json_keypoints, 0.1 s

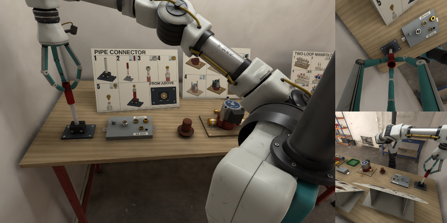R 662 99 222, -2 1 -100, -99 13 2, 21, tips 0 -16 200, 15 9 199, -14 9 199. Camera 52 263 547, 52 -61 -60, -72 -69 9
{"arm": {"points": [664.0, 97.5, 342.3, 681.9, 96.3, 221.9, 641.5, 101.8, 222.8], "thumb": [0.0, -15.8, 199.5], "index": [15.1, 9.1, 199.1], "middle": [-14.3, 8.9, 199.4]}}

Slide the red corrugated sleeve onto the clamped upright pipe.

{"arm": {"points": [664.3, 96.9, 299.3, 674.8, 96.9, 179.1, 648.9, 100.4, 179.6], "thumb": [0.0, -10.3, 197.9], "index": [6.8, 4.3, 196.2], "middle": [-4.8, 4.5, 196.4]}}
